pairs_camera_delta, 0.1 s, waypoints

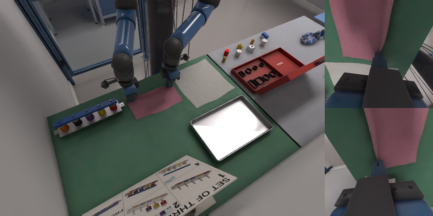R -150 -44 815, -2 54 84, 45 76 -47, 2. L 36 -119 867, -2 53 85, -44 -76 47, 2. Base. Camera 1530, 2 -53 -85

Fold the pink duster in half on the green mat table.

R: position x=-2 y=-1 z=+1 rotation rx=+0.2 ry=-0.1 rz=+0.2 grip=-1 | L: position x=-2 y=-1 z=+2 rotation rx=+0.3 ry=-0.1 rz=+0.1 grip=+1 | base forward=+0 left=+0 turn_left=+0.0
